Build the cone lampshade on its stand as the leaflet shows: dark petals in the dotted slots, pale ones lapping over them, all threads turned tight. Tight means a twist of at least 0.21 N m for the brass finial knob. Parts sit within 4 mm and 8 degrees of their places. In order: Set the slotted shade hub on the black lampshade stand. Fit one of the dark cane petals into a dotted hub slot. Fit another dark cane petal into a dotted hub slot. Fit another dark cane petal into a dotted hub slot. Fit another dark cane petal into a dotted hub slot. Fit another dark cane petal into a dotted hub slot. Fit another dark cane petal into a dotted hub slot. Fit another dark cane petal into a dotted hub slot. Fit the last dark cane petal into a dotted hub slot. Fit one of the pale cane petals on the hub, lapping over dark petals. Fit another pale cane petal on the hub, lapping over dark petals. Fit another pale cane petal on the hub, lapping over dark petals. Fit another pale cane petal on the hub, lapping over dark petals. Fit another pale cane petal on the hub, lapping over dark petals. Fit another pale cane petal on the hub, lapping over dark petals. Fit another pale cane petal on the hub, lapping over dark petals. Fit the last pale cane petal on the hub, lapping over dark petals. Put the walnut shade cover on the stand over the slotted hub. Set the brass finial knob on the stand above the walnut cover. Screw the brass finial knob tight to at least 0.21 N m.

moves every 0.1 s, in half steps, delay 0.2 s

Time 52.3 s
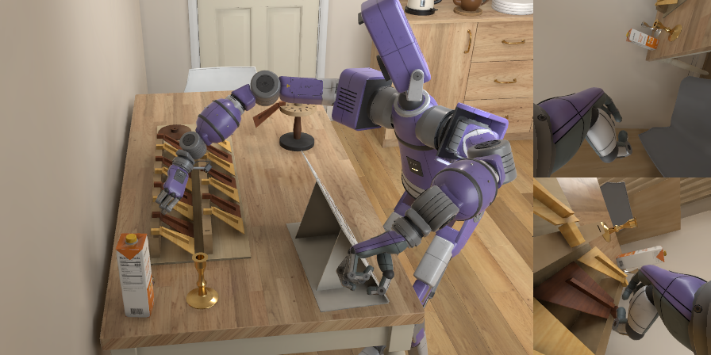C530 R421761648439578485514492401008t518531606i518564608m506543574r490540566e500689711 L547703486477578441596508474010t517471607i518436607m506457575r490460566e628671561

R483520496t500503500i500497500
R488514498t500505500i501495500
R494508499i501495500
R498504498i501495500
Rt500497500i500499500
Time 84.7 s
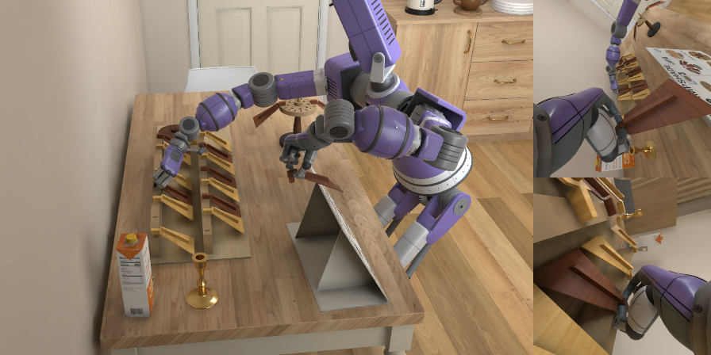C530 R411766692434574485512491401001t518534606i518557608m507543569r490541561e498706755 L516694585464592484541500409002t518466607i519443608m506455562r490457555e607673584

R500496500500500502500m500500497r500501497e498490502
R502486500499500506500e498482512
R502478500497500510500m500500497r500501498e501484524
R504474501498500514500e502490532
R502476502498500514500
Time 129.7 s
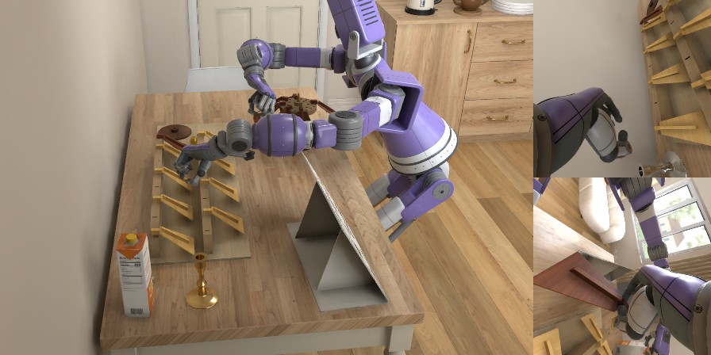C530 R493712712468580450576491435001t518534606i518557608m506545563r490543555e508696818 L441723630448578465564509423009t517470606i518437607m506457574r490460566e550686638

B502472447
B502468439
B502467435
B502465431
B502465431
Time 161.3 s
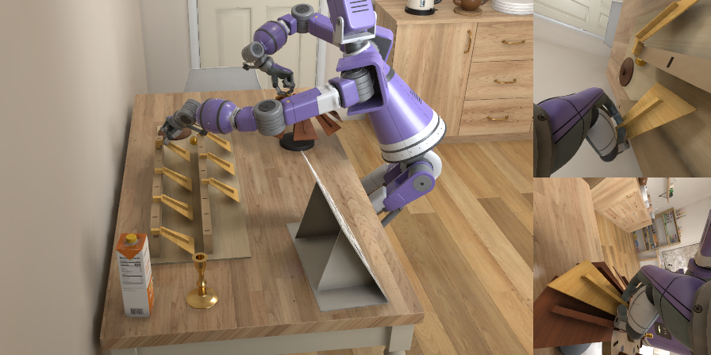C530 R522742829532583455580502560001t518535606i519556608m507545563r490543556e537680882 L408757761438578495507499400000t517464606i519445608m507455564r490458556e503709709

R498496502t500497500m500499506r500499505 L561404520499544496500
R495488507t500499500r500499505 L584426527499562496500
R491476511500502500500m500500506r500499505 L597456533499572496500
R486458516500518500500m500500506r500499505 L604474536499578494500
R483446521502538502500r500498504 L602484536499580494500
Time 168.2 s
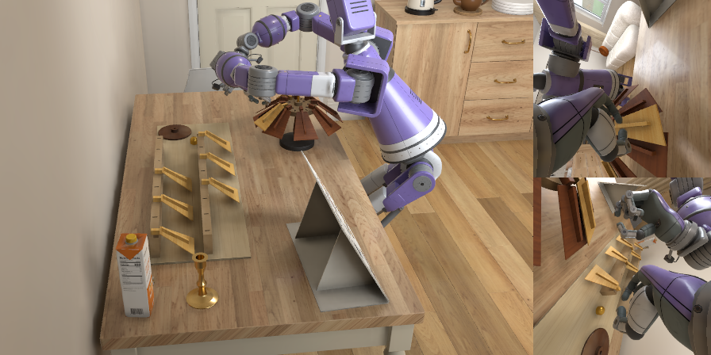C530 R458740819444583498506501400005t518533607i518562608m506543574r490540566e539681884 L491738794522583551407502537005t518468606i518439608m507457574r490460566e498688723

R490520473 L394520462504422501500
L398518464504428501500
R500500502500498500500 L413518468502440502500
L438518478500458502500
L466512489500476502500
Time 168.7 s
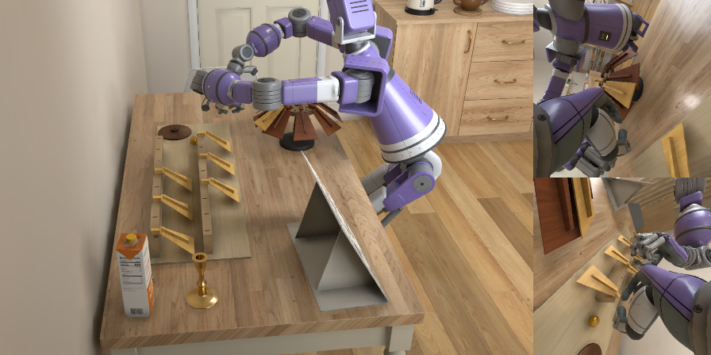C530 R455745811442581495510501400005t518533607i518562608m506543574r490540566e535684880 L462743784484581556405501470005t517468606i518438608m507457574r490460566e501692709

hold
R500500500
hold
hold
hold
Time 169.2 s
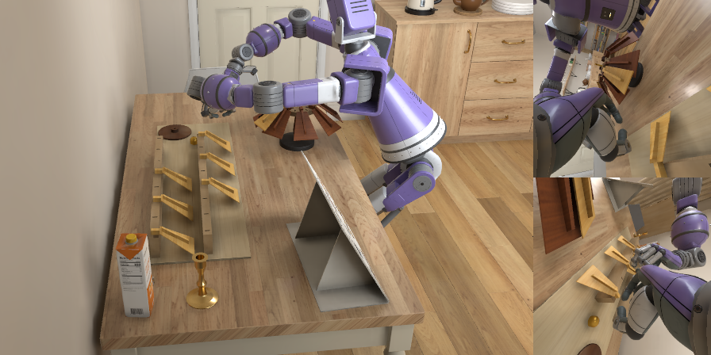C530 R455745812442581495510501400005t518533607i518562608m506543574r490540566e535684880 L458744783477581554408501460005t517468606i518438608m507457574r490460566e502693707

B500501500
B499503500
B498507500
B497510500
B496514500
B494517500
B493521500
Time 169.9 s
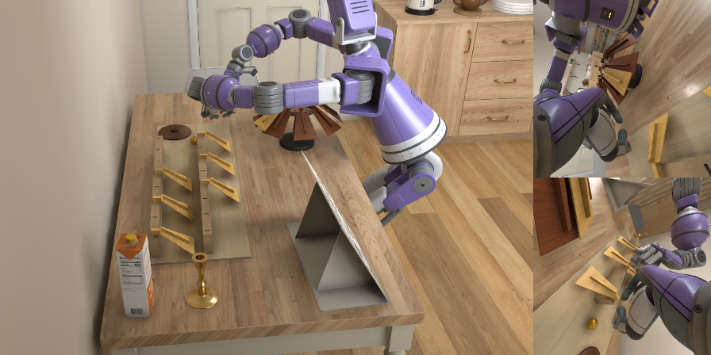C530 R455745808442581495510501400005t518533607i518562608m506543574r490540566e535684876 L458744779477581554408500460005t517468606i518438608m507457574r490460566e502693703

B493524501
B492526501
B491528500
B490531500
B490533500
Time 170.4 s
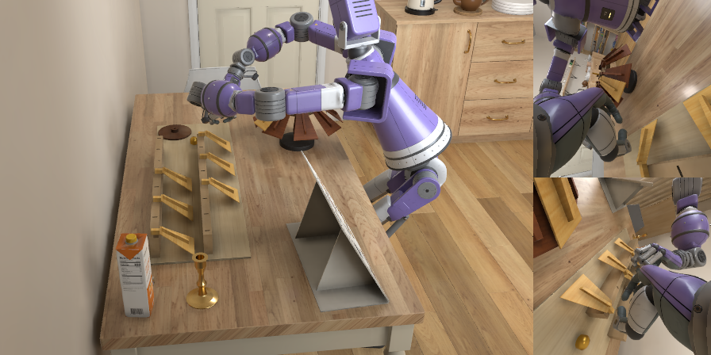C530 R456745795442581495510501401005t518533607i518562608m506543574r490540566e536684862 L459744766477581554408501460005t517468606i518438608m507457574r490460566e504693689

B489535501
B489536501
B489537501
B488538500
B488539500
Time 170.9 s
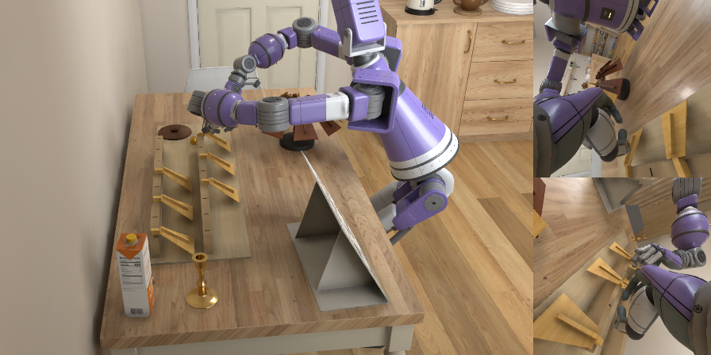C530 R459745775442581495510501401005t518533607i518562608m506543574r490540566e538684842 L461744746477581554408500460005t517468606i518438608m507457574r490460566e506693669

B488539500
B488538501
B488538501
B488537501
B489537500
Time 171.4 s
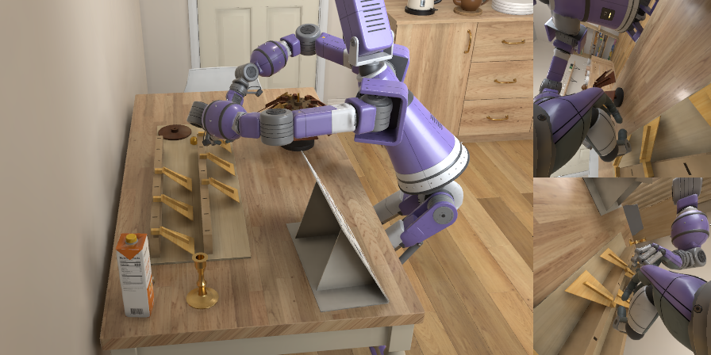C530 R461745753442581495510501401005t518533607i518562608m506543574r490540566e540684820 L464744724477581554408501460005t517468606i518438608m507457574r490460566e509693647

B489535500
B490533500
B490531501
B491528501
B492526500
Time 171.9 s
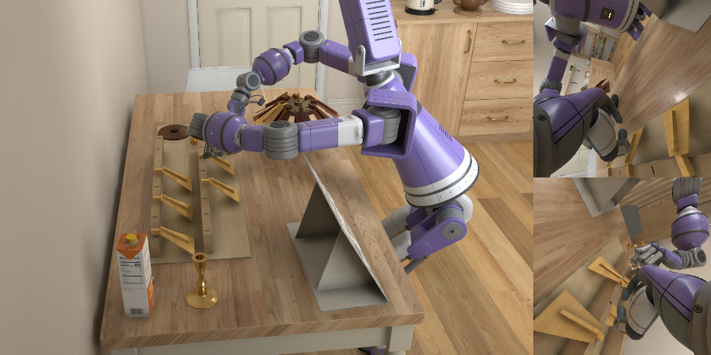C530 R463745733442581495510501401005t518533607i518562608m506543574r490540566e543684800 L466744704477581554408501460005t517468606i518438608m507457574r490460566e511693627

B493523500
B494520500
B495517500
B496514500
B497510500
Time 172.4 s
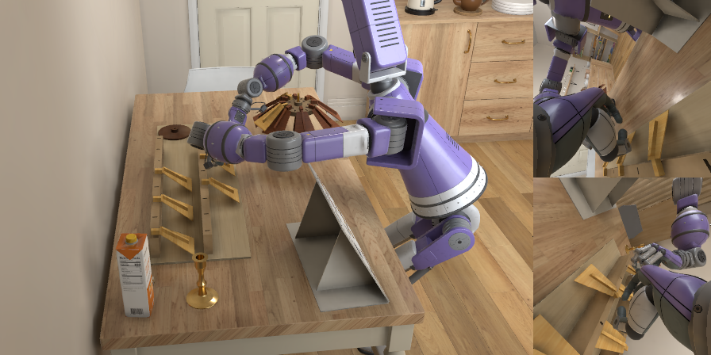C530 R465745719442581495511501401005t518533607i518562608m506543574r490540566e544684787 L468744690477581554408501460005t517468606i518438608m507457574r490460566e513693615

B498507500
hold
hold
hold
L477486493500480500500
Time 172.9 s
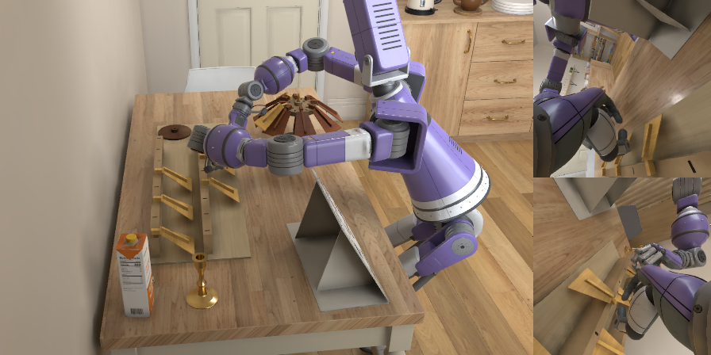C530 R465745715442581495511501401005t518533607i518562608m506543574r490540566e544684784 L468744686477581554408501460005t517468606i518438608m507457574r490460566e513693611

L451476485502458502500
L430494477503440504500
R499502496 L416522475501428504500
R492516475500496502500 L408536475500422502500
R485532452499494504500 L405538473501418504500
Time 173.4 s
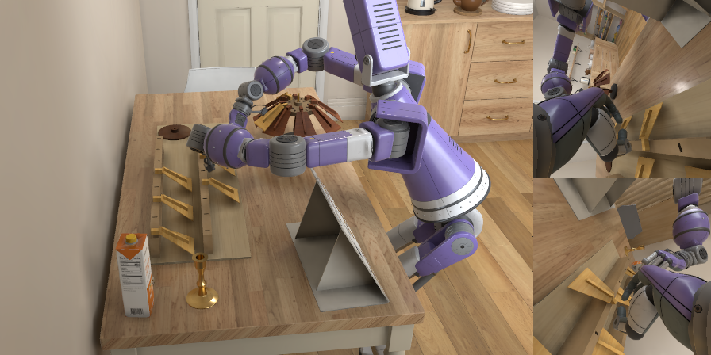C530 R465745715442581495511501401005t518533607i518562608m506543574r490540566e544684784 L456743682459580543427500431005t517468606i518438608m507457574r490460566e515692606

R481542436499492506500 L405540473501420506500
R479546434499492508500 L408538476501424506500
R483546450499494506500 L419542481501436504500
R487538476 L440542488501456504500
R491526491 L465534493498476502500
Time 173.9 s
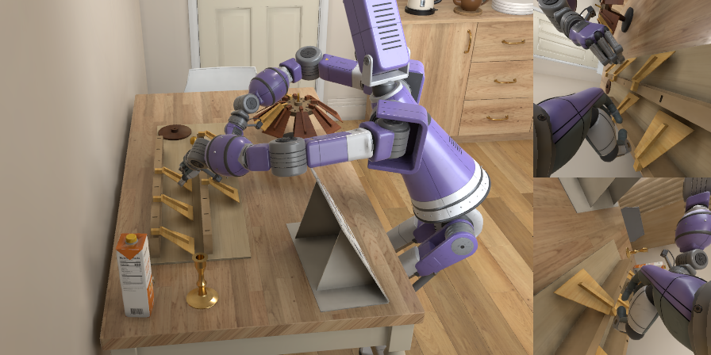C530 R461754701439578491517501401005t518533607i518562608m506543574r490540566e536693774 L430753674439579505491499400005t517468606i518438608m507457574r490460566e513692611

R495514497 L484522498498490502500
R500506498 L494510501
hold
L500502500
hold
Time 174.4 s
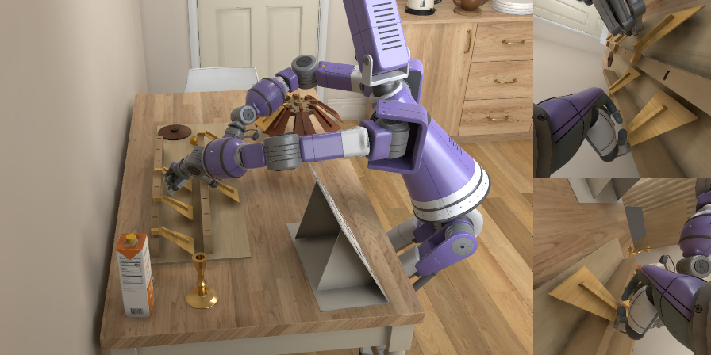C530 R459760699438578490517501401005t518533607i518562608m506543574r490540566e535696772 L423759672438578495507499400005t517468606i518438608m507457574r490460566e511693616

hold
R500500500500498500500
hold
hold
R492510497 L492510497
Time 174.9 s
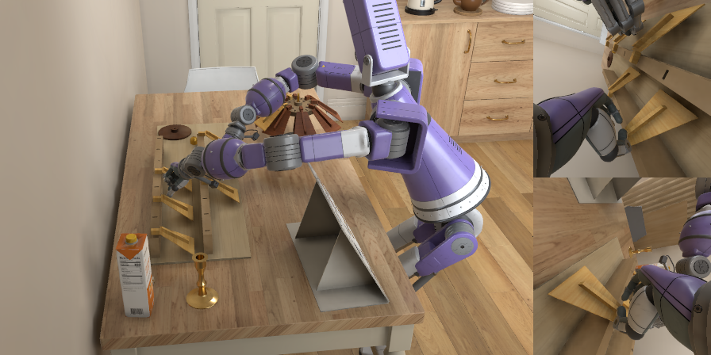C530 R459759699438578490518501402005t518533607i518562608m506543574r490540566e535697772 L423760672438578495507499400005t517468606i518438608m507457574r490460566e511693616

R483520494502500498500 L481520497502500498500
R481524495 L477526497
R481520497t500503500i500497500 L482522499500500500500t500498500i500503500
R490514497t499505500i500495500 L490514499t500496500i501506500
R494508499i500495500 L494508499
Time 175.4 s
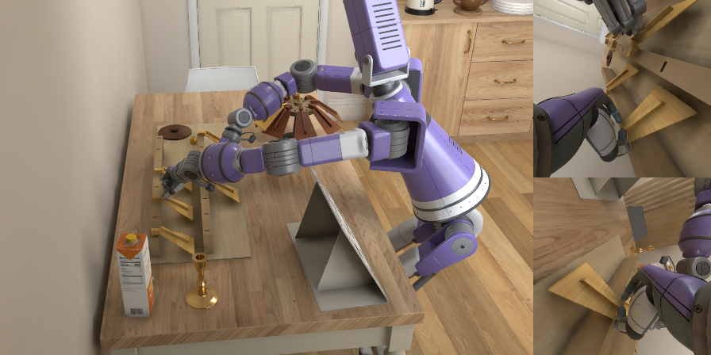C530 R456763698439579490518501402004t518533607i518562608m506543574r490540566e533701768 L419764672439579495507499400005t517468606i518438608m507457574r490460566e511700620

Ri501494500 L498504498t500502500i501506500
Rt500497499i500499499 Li501505500
Rt501504496i501494496m500500499r500500499 Lt500499499i500502499
R498502500t502512492i502488492m500500497r500500497 Lt501489495i501507495m500500498r500499498
Rt502517490i503485490 Lt502483491i502512491m500500497r500500497
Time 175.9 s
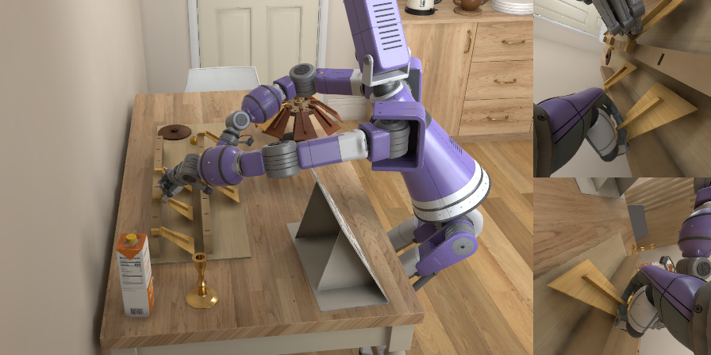C530 R455765698439579490518502402000t517535606i519556608m506543574r490540566e533702767 L419765672438578495507499400001t518468607i519446608m507457574r490460566e510701621

Rm500500497r500500497 Lt502482490i503514490m500500497r500500497
R500498500t502517490i501484489m500500497r500500497 L498498498t502481489i503516489m500500497r500500497
R500488498m500500497 L500490498m500500497r500500497
R500474498m500500497r500500497 L500476498m500500497r500500497
R500464500 L500462498m500500497r500499497
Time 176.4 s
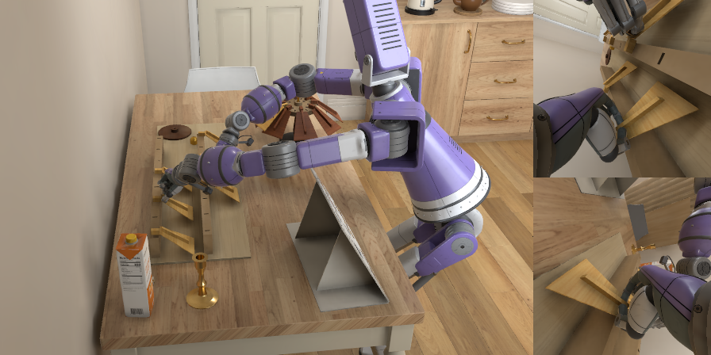C530 R454764698439579490518502402000t517537606i519556608m506543569r490540561e533701767 L418765672438579495507499400000t518465606i519446608m507457570r490460562e510701620

R505450507500498500500m500500497r500501497 L503446504500502500500
R515434520500494498500 L507424509500506500500i503517488m500500497r500499498
R532426542500486498500m500500497r500501498 L523408523500514498500
R552428567499478496500 L542400539499526496500m500499498r500499498e506440487
R566434584499474494500 L556402555499536496500e509444489
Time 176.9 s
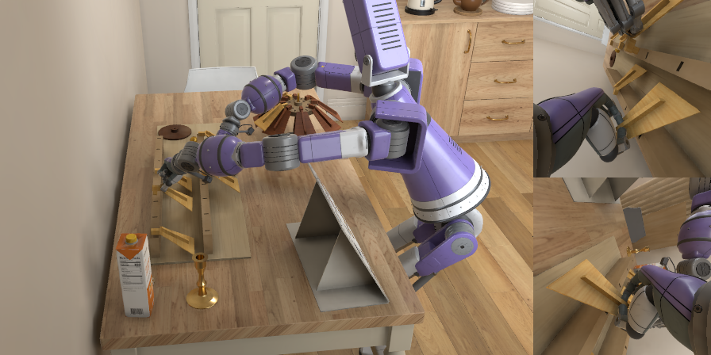C530 R457751700440579488521502402000t517537606i519556608m506544565r490541557e536693774 L419750673438578497504499400000t517464606i519446608m507456565r490458558e511690617

R571438591499472494500m500502499r500502499 L566410566501542496500
R569444591501470494500 L572422571501546496500
R570446593501470494500 L579434574499550496500
R569446591501472494500 L585446577499554496500
R570446593501472494500 L592460578499558494500
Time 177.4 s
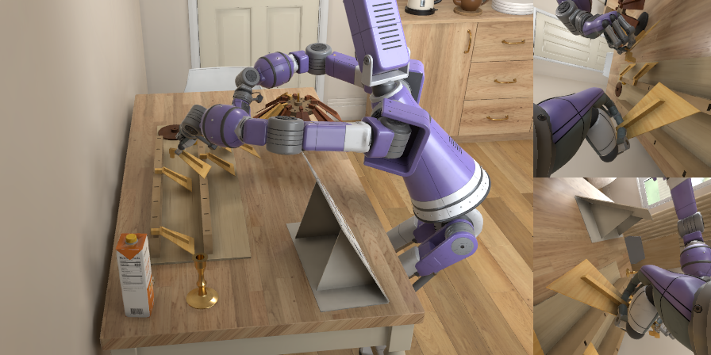C530 R475734723447581475544501410000t517537606i519556608m506545563r490543555e551689792 L437726690443580518468499405000t517464606i519446608m507456564r490458556e513679617

R568444596501472494500 L596474578497562494500
R566448594503472494500 L597488575497564494500
R566448594503472494500 L601500575497566494500
R565448592503472494500e537478517 L603506572497566494500
R558458583503476494500e526482513 L602510569495568497500
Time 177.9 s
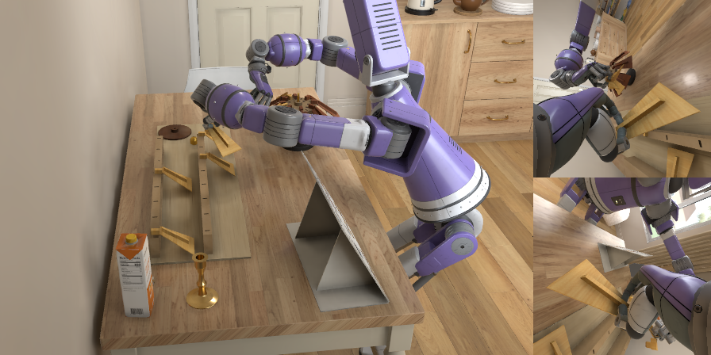C530 R492721745457583465563500423000t517537606i519556608m506545563r490543555e562686800 L460718709461582541427499432000t517464606i519446608m507455564r490458556e511678624

R545472564501482496500e519490509 L602512565495570497500
R528486541501488496500e511494505 L587516557495562497500
R513494518 L566520541495546497500
L544516526498528498500
L520508511500512500500
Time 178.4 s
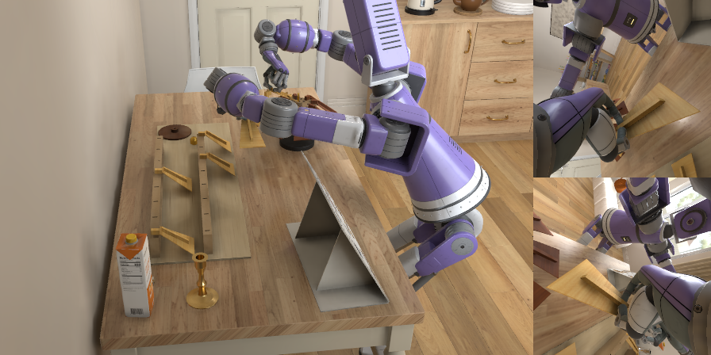C530 R506711764468585459577498436000t517537606i519556608m506545563r490543555e570683804 L489722728496585552400500492000t517464606i519446608m507455564r490458556e509681648

hold
hold
hold
B499497495
B499490487
B498483479
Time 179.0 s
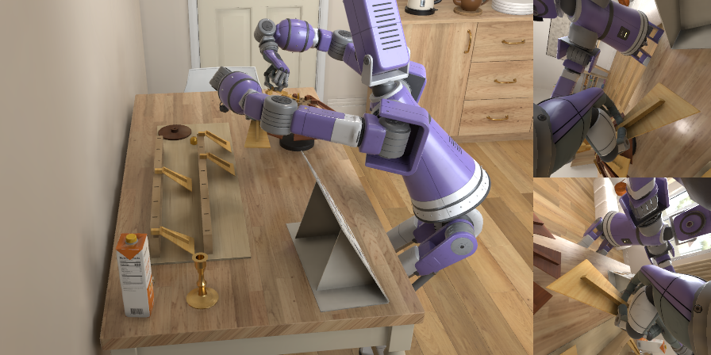C530 R506711764469586459577498436000t517537606i519556608m506545563r490543555e570683804 L494723731501586552400501500000t517464606i519446608m507455564r490458556e509682650

B496477471
B495472464
B495469460
B495467459
B495466458
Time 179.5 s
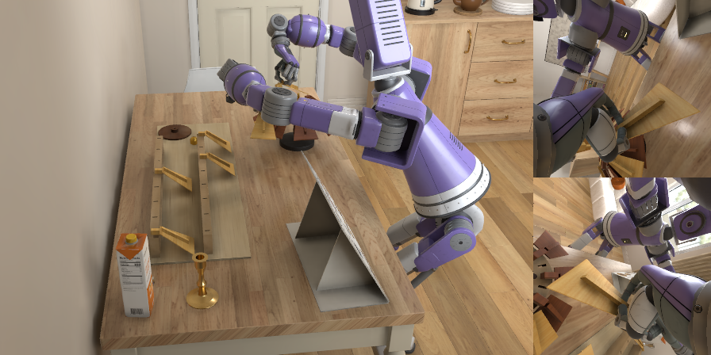C530 R519711786465586463570498429000t517537606i519556608m506545563r490543555e589683821 L503723753506586551401501510000t517464606i519446608m507455564r490458556e511682675

B495469460
B495471462
B496476469
B497481476
B498488484
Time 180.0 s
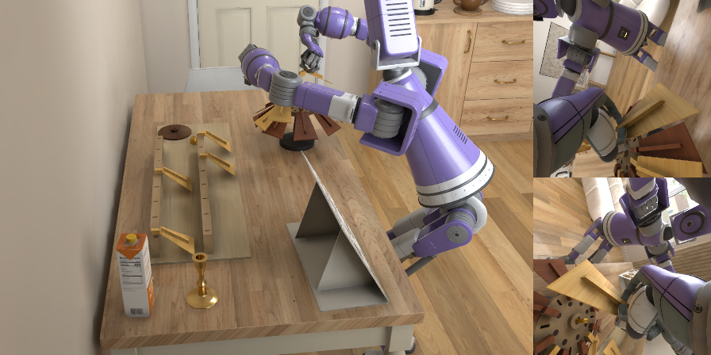C530 R540711813460586468560498420000t517537606i519556608m506545563r490543555e611683836 L520723783513586550403501524000t517464606i519446608m507455564r490458556e516682701

R498500498 B499495493
hold
hold
hold
hold
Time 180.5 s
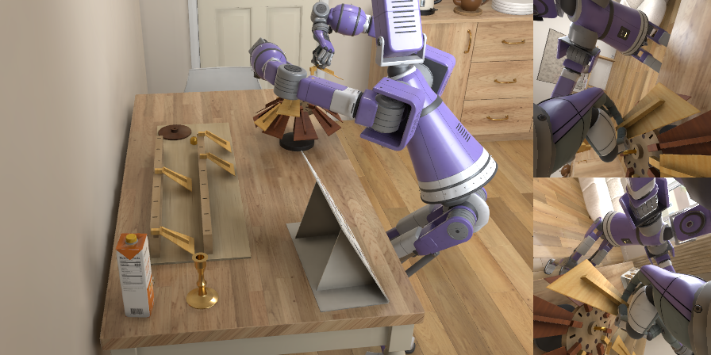C530 R548711821458586470556498417000t517537606i519556608m506545563r490543555e621683841 L527723793515586549404501529000t517464606i519446608m507455564r490458556e519682711

R500532502 L502528502
R500564502 L502554502t504482488m500499499r500499500
R500586502 L500556502
R500590502 L500544502
R502574502 L500528500
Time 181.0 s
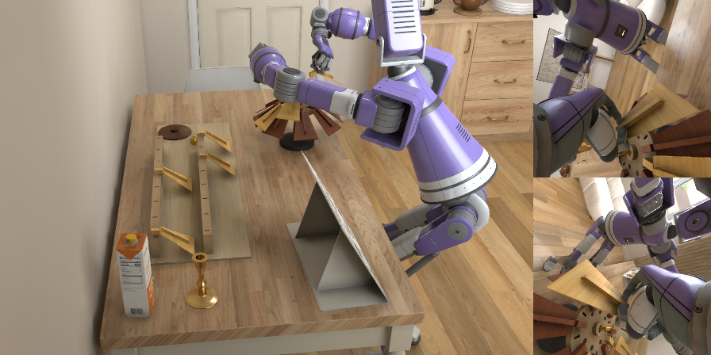C530 R548720822458586470556498417000t517537606i519556608m506545563r490543555e622687842 L527730793515586549404501529000t518464606i519446608m507455563r490457556e518686711

R502550502 L500516500
R500530500500498500500
R500518500
R500508500
R500502500
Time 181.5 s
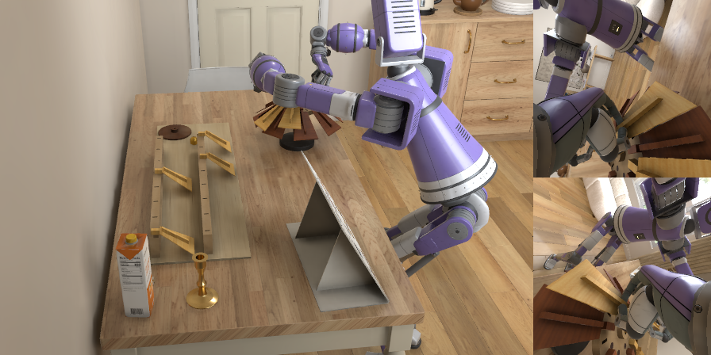C530 R549736822459586469556498417000t517537606i519556608m506545563r490543555e622692842 L527736793515586549404501529000t518464606i519446608m507455563r490457556e518689711

hold
L500500500
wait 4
R498500498
hold
R500500500
hold
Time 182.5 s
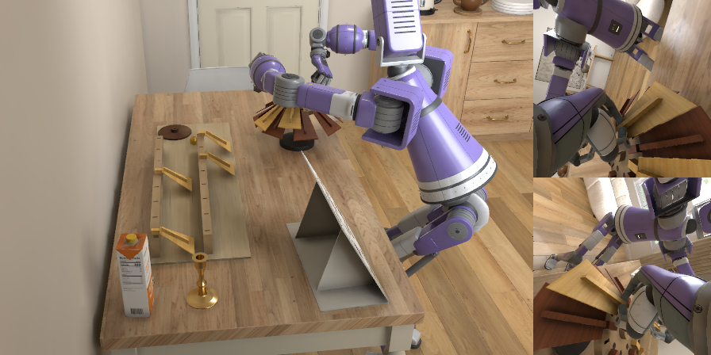C530 R548736822459586469556498417000t517537606i519556608m506545563r490543555e622692842 L527736793515586549404501529000t518464606i519446608m507455563r490457556e518689711

Rt504517490
hold
hold
hold
R500504500500502498500 L500502500498506500500
R500510498 L500506500498512500500
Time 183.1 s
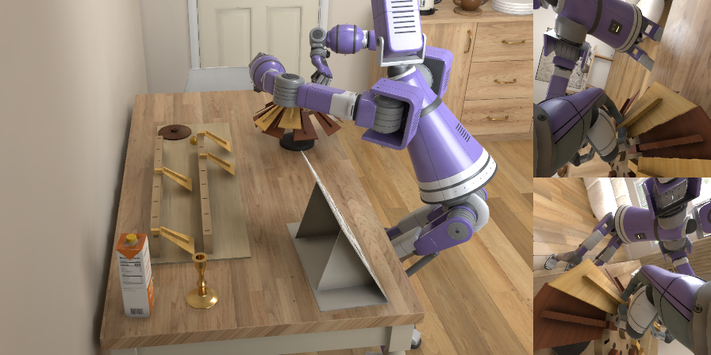C530 R548736822459586469556498417000t518537606i519555608m506545563r490543555e622692842 L527736793515586549404501529000t518464606i519446608m507455563r490457556e518689711

R500514498500502498500 L500508500
R500514500 L500508500
R500512500 L500510500
R500510500 L500512500
R500506500 L500512500
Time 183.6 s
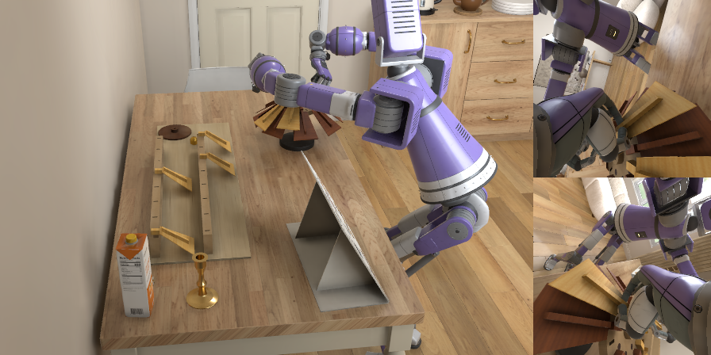C530 R548739822459586470555497417000t518537606i519555608m506545563r490543555e622693842 L527738793518586548406501534000t518464606i519446608m507455563r490457556e519690714

L500508500
L500504498
hold
hold
L500500500
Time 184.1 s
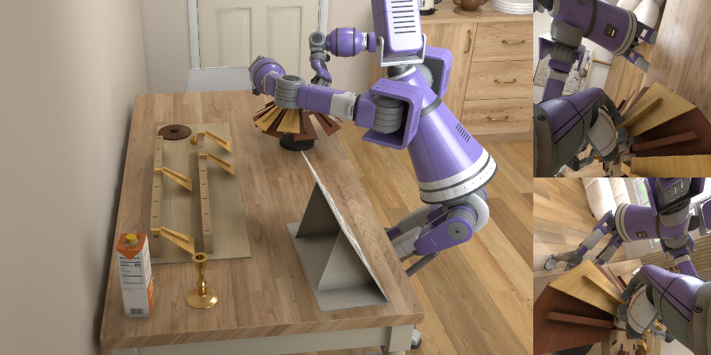C530 R548740822459586470555497417000t518537606i519555608m506545563r490543555e622694842 L527740793518586548406501534000t518464606i519446608m507455563r490457556e519691714

hold
R502506500503496504500 L500506498504502499500
R502512500503494508500 L500512498506502499500
R500514500503496506500 L500514498504500499500
R500512500 L500512500
L500508500
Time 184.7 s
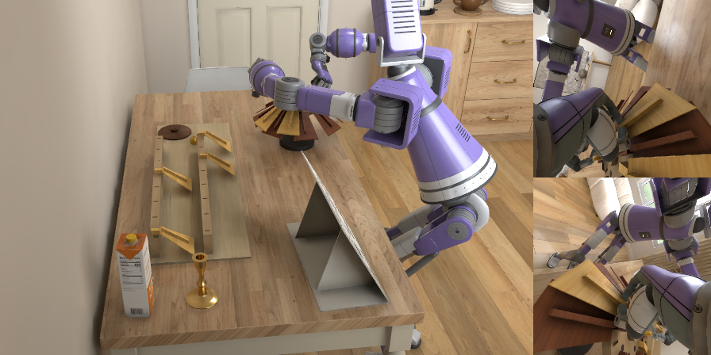C530 R548742822457585470557500418000t518537606i519555608m506545563r490543555e623694842 L527742793519585550406500535000t519464606i519446608m507455563r490457556e518692713

hold
R500502500
Re502494500
hold
hold
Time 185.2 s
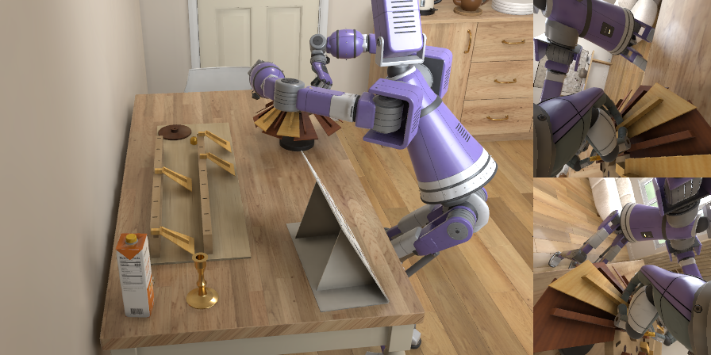C530 R549743822457585470557500418000t518537606i519555608m506545563r490543555e623694842 L527743793518585550406500534000t519464606i519446608m507455563r490457556e518693713

hold
R500500500t503513493i503487492 Lt501486492i502513491
Rt501505498i501495498 L500500500t501495498i501505498
Rt500499500i500501500 Lt500501500i499500500
Lt500502500i499499500
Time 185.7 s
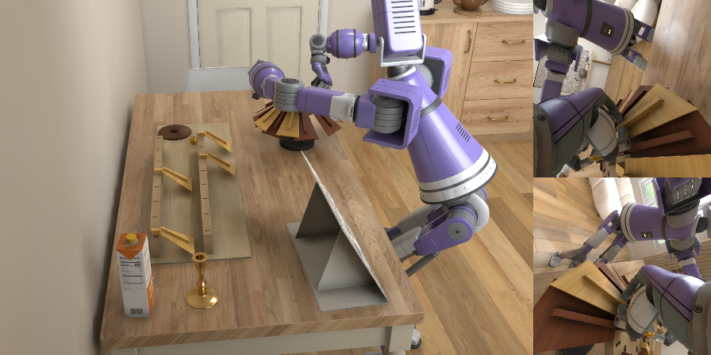C530 R549743822457585470557500418000t518536606i519555608m506545563r490543555e623694842 L527743793518585550406500534000t519464606i520446608m507455563r490457556e518693713

Rt500498500i500502500 Lt500502500i500498500
R498498500t500497501i500503500 Lt500502500i500497500
R500498500t500495501i499506500m500499502r500499502 L500498500t500506501i499493499m500501502r500501501
R502496502m500499505r500499505 L500494498t500505500m500501505r500501505
R507488505t500497500m500500506r500499505 L497486492t499503500i499496500m500500506r500503507
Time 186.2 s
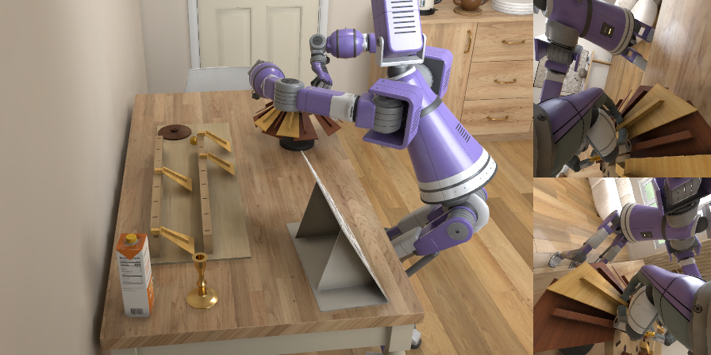C530 R548743822457585470557500418003t518534606i519559608m506545563r490543556e623694842 L527743793518585550406500534004t519468606i519443608m507455563r490457556e518693712

R507476509t500500499m500500506r500499505 L492478487502498500500t499499499m500500506r500502507
R496452517500506502500m500500505r500499505 L475460481502488500500t499497500m499500505
R478436527498514502500t500501500m500499504r500499504 L453446478502474500500m499501505r500500503
R446454546498528502500m500499503r500499503 L423452470502458500500m500501503
R418486566498542502500 L400468465504444499500t500501500i500498500
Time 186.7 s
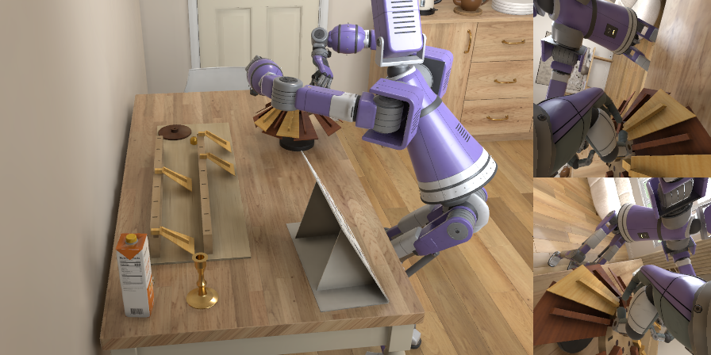C530 R547733826455585472553500415007t518531606i518563608m507544572r490541564e623691842 L522734789513584553403500525008t517469607i518437608m506456572r490460565e516689706

R403508572499550504500t500502499i501497499 L388480461504438499500m500500501e483480424
R399516571501556506500t499501500i500499500m500500501 L385482459504438501500e490484425
R395516561501560506500t500503499i500497499m499500500 L391484459504440501500e493488434
R388516552501566506500t500500501i499500500m500500501 L391486455504442501500
R383522532503572508500 L391486455503444504500
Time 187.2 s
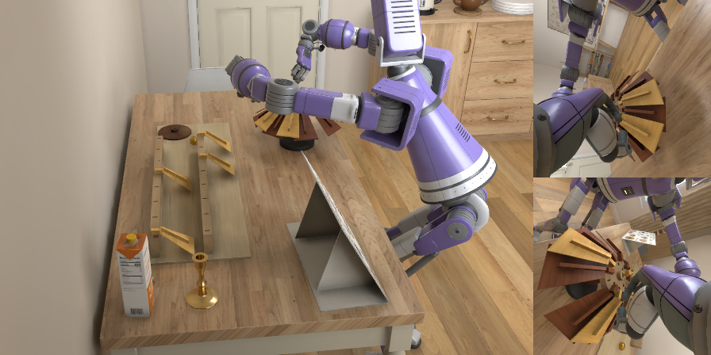C530 R522733844444583495509500400004t517533606i518561608m506543574r490540566e607692838 L491728779483582554405500470009t517470607i518435608m506457574r490460566e512684686

R385538512505576507500t500499500i500501500e478502489 L392488452503446504500
R393560489505574507500 L392484450503446504500
R409574470505566507500 L394486448503446504500
R433574469503550508500 L393488444503446504500
R456554476503534506500 L397486444503450504500
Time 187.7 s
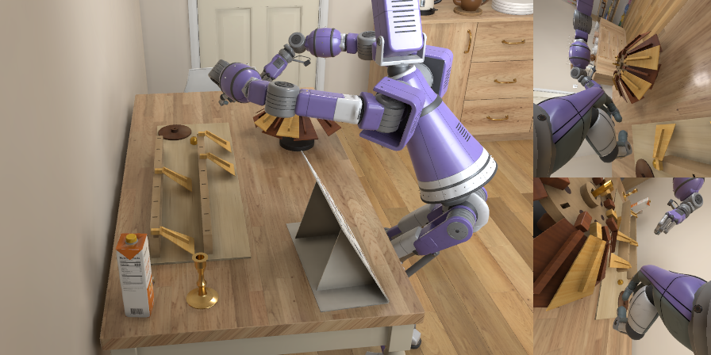C530 R493745847450580533446502416005t518532606i518562608m507543575r490540566e598694834 L461724765455580540432499426009t517470607i518435608m506457574r490460566e512681676

R478534485503518504500 L397488442501450504500
L406490447501452504500
L421494456501460504500
L443500468498472502500
L467502482498484502500
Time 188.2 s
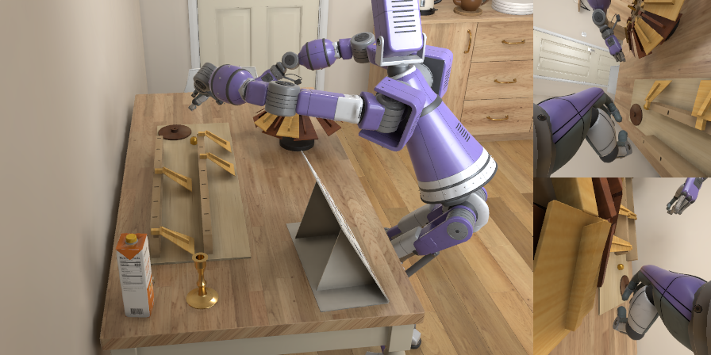C530 R487753844453578542434501425005t518532606i518562608m507543575r490540566e594694832 L434721749440578518470499405009t517470607i518435608m506457574r490460566e512680676

hold
hold
hold
hold
hold
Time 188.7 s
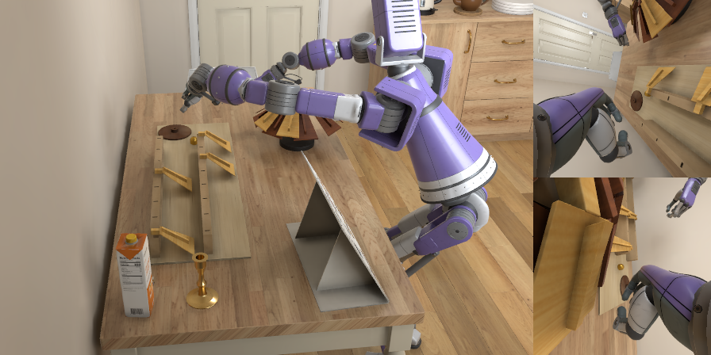C530 R487753844453578542434501425005t518532606i518562608m507543575r490540566e594694832 L430721747439578513477498403009t517470607i518435608m506457574r490460566e512680677

R500502500
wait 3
B500501503
B501505510
R500500500 B501510520
B502515530
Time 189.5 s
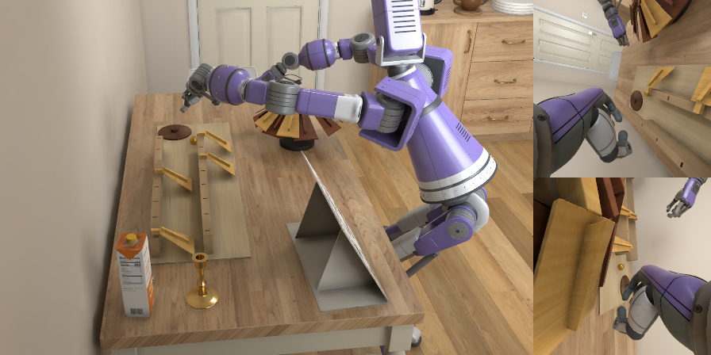C530 R487753844453578542434501425005t518532606i518562608m507543575r490540566e593694832 L430721746439578513477498403009t517470607i518435608m506457574r490460566e512680677

B502519540
B502523550
B502526558
B503530565
B503532569
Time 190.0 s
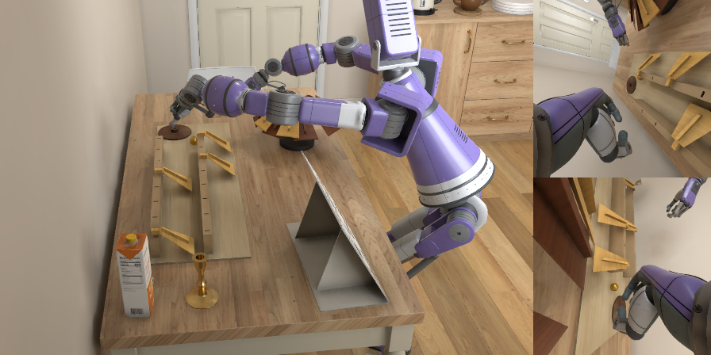C530 R464753813447578534446501416005t518532606i518562608m507543575r490540566e568694814 L422721708437578504492498400009t517470607i518435608m506457574r490460566e514680647

B502534574
R500500500 B502536578
B503537579
B503537579
B502536579
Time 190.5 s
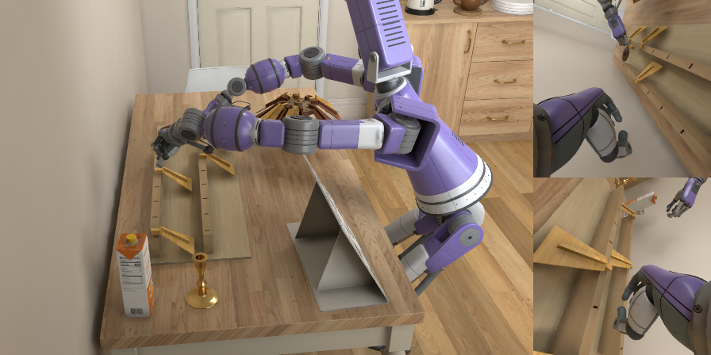C530 R434753748440578519471501404005t518532606i518562608m507543575r490540566e533694776 L423721635439578486519498402009t517470607i518435608m506457574r490460566e528680601

B502535577
B502533572
B503531566
B503527559
B502524551
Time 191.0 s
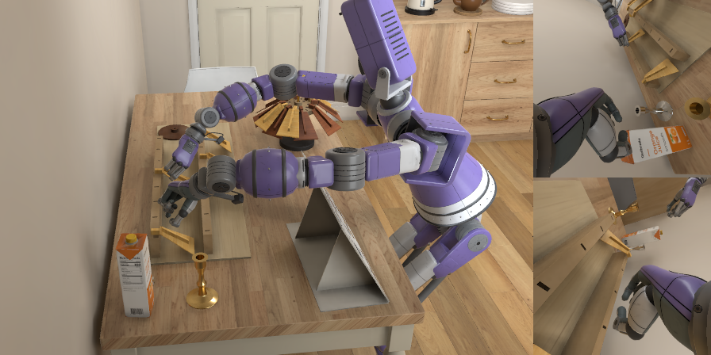C530 R424753674437578501500501400005t518532606i518562608m507543575r490540566e511694730 L445721563445578470546498411009t517470607i518435608m506457574r490460566e555680561

B502520543
B502516534
B501511524
B500506513
hold
